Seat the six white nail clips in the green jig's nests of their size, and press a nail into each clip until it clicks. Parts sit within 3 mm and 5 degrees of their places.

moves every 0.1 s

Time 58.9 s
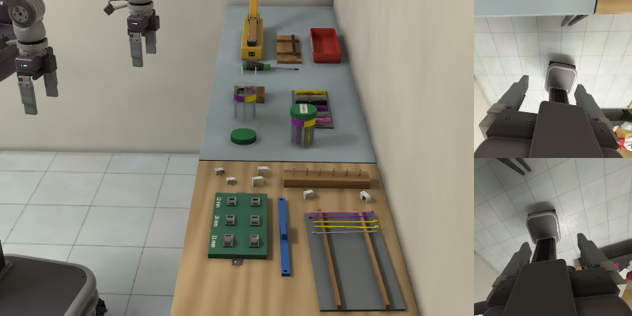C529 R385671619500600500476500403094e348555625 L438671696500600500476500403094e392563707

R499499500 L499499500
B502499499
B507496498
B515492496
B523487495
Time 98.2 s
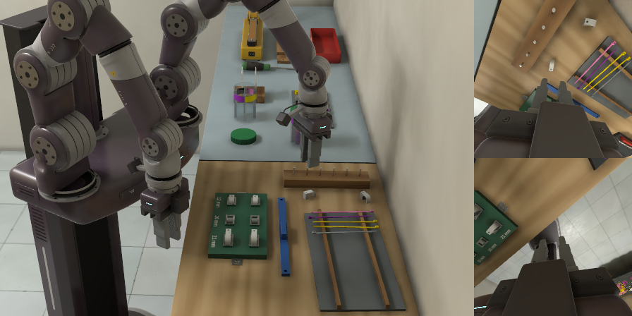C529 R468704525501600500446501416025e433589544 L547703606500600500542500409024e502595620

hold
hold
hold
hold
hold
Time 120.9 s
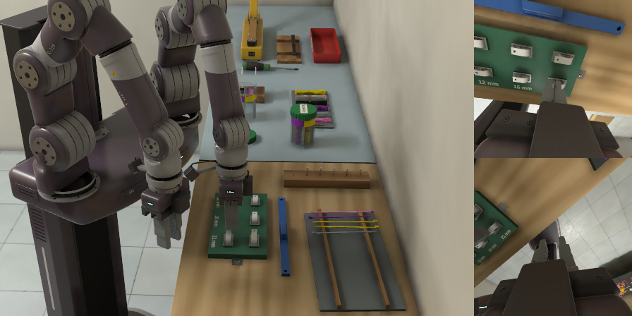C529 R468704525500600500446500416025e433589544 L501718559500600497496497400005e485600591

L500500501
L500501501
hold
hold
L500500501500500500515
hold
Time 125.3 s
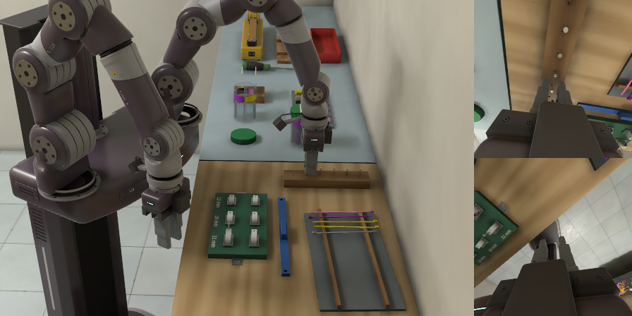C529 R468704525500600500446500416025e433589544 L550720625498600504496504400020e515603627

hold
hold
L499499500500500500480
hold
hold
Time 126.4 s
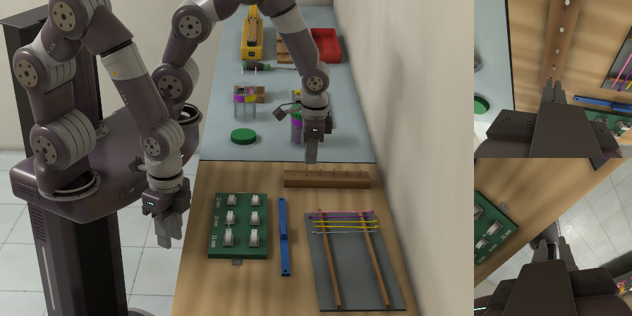C529 R468704526500600500446500416025e433589544 L549711623499600504496504400005e509598626

L481482465
L475493454499500500500
L470499446
L468500443498500500500
L467500441
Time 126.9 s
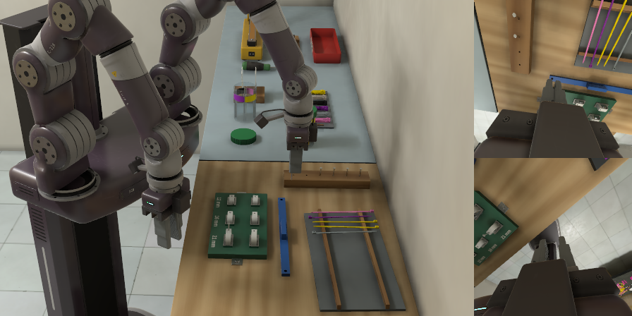C529 R468704525500600500446500416025e433589544 L536707599500600504496504400005e499594615

L467500442497500500500
L467501442
L467502442
L471505448498500501500
L475508456
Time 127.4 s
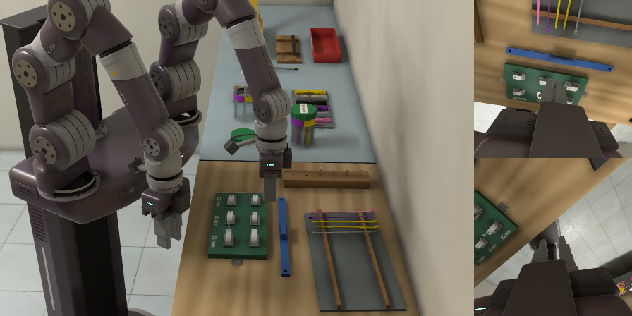C529 R468704525500600500446500416025e433589544 L521708569500600502496502400005e492596600

L481509467498500500500
L487509478
L493506489
hold
hold
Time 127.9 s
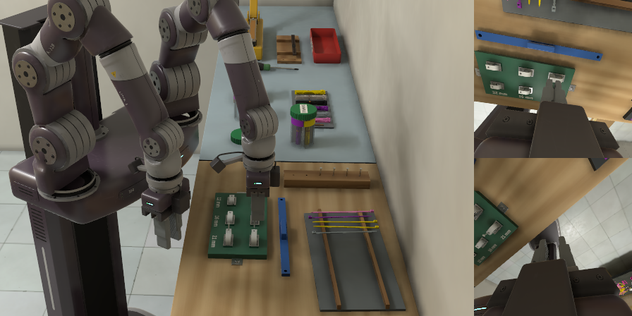C529 R468704525500600500446500416025e433589544 L515711559500600501496501400005e491599593

hold
hold
hold
L500499501
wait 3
L499502501497500499500
L499505502495500498500
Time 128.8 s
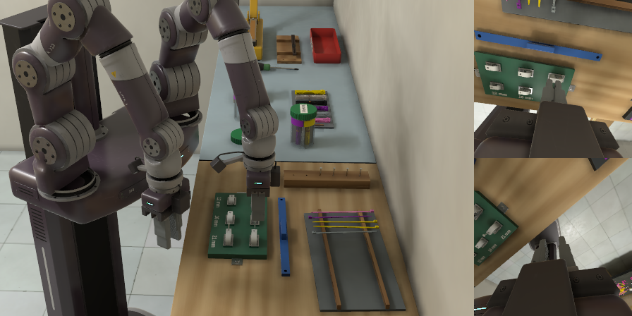C529 R468704525500600500446500416025e433589544 L515712559501600499496499400005e491599594

L499506503
L499506501
L500508500
L500509500
L499510501
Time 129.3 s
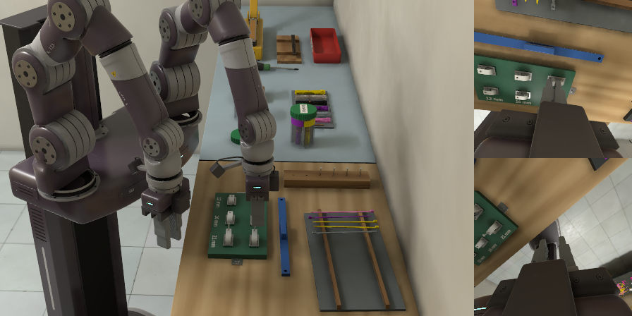C529 R468704525500600500446500416025e433589544 L515716559502600496496496400005e492601593

L499510502
L499508502
L499508501
L499507501
hold
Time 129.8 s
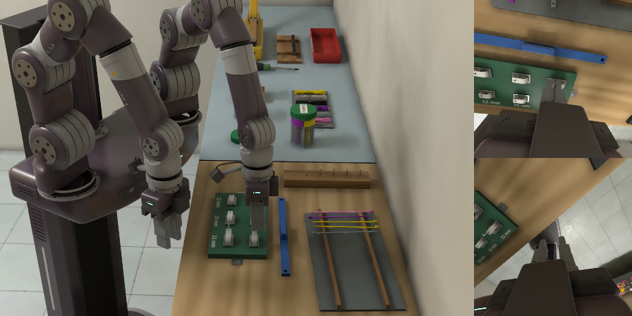C529 R468704525500600500446500416025e433589544 L515718559502600496496496400005e492603591

L499501502
L499498502
hold
L500498501
hold
hold
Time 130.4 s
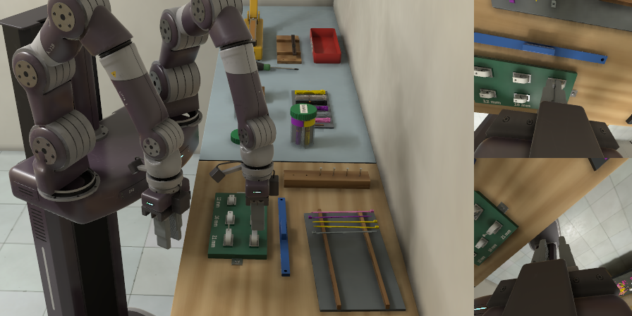C529 R468704525500600500446500416025e433589544 L515718559502600496496496400005e492602592

L499500501
L499501501
hold
hold
L500500501500500500515
hold
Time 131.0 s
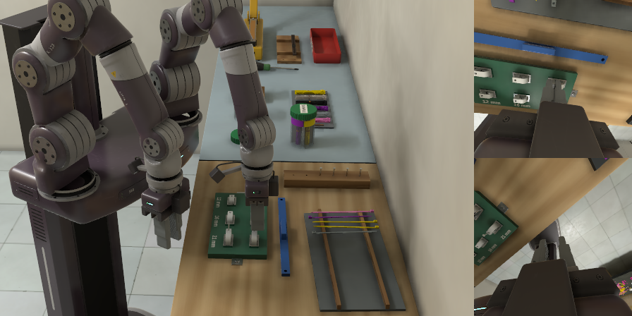C529 R468704525500600500446500416025e433589544 L515718559502600496496496400007e492602592

hold
hold
L499497501
L499488501
L500480502
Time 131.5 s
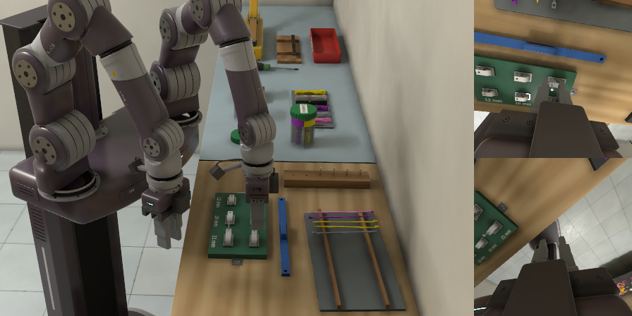C529 R468704525500600500446500416025e433589544 L515715559502600496496496400020e492601592

L505485509
L511494518501500501500
L519499529
L526500539
L529500545502500500500
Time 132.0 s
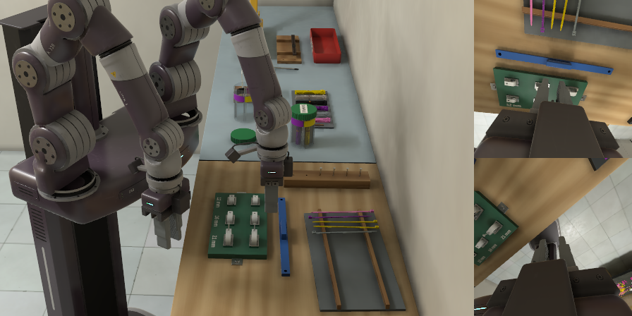C529 R468704525500600500446501416025e433589544 L524713573501600497496497400020e495598600

L531500549
L532500549502500500500
L533500550502500500500
L533499550503500500500
L533499550503500500500
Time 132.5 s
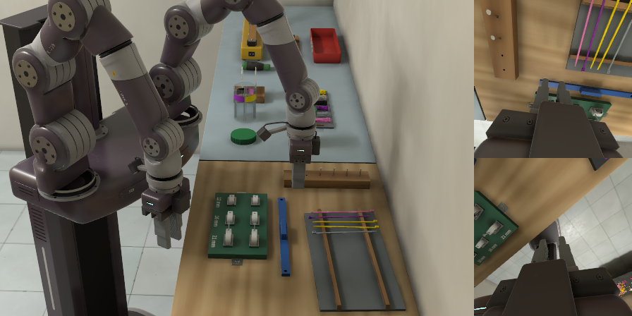C529 R468704525500600500446501416025e433589544 L541713599499600500496500400020e505598613

L532501549503500500500
L532502549
L528502545502500500500
L524503538503500500500
L518503528
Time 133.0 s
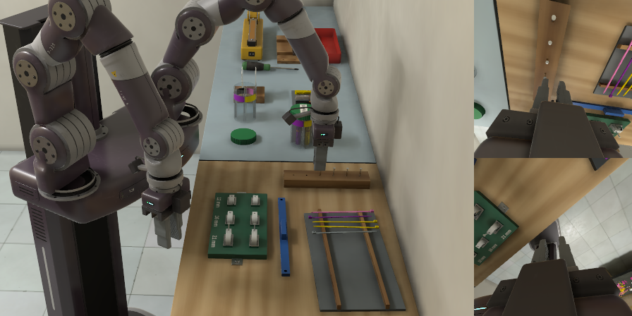C529 R468704526500600500446500416025e433589544 L556715622498600503496503400020e514602625

L512503518
L506501509
hold
hold
L499499500
hold
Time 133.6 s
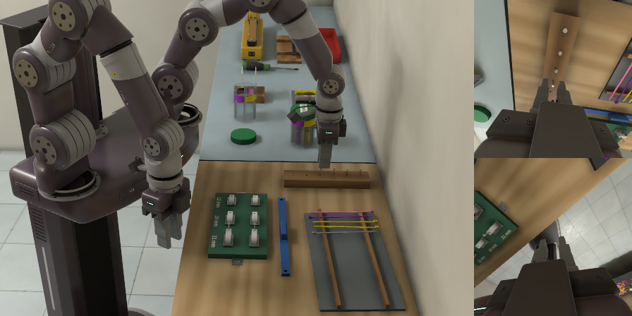C529 R468704525500600500446500416025e433589544 L558715625498600504496504400020e516604627

hold
hold
L498499499
hold
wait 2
L500505500
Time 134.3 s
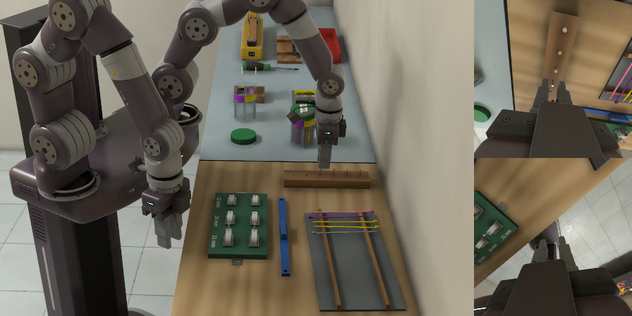C529 R468704525500600500446500416025e433589544 L558716625498600504496504400020e516603627

L500512500500500501500
L499512500
L499508500
L499503500
hold
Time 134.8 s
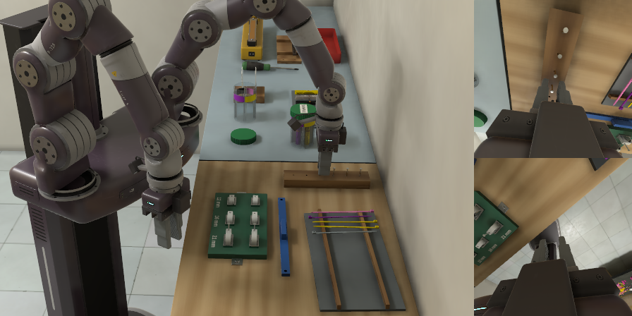C529 R468704525500600500446500416025e433589544 L558720625497600504496504400020e519607626

hold
hold
L499499500500500500480
hold
hold
hold
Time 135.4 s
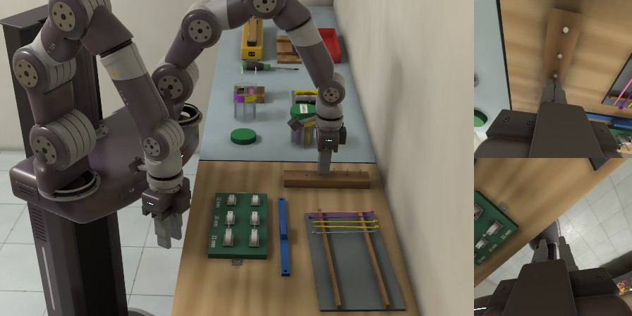C529 R468704525500600500446500416025e433589544 L558720625497600504496504400005e519607626

L499497500
L500485500
L498472498
L490467492
L480470485
